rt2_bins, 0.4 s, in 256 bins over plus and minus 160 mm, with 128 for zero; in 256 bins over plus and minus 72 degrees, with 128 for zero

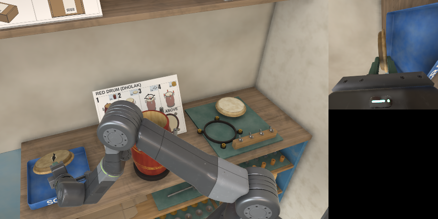R 697 356 119, 93 -13 -35, -34 4 -94, 22. Base. Camera -112 510 967, 59 -52 -62, -66 -75 0

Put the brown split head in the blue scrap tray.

0 129 127 103 128 128 128 218 128 128 128
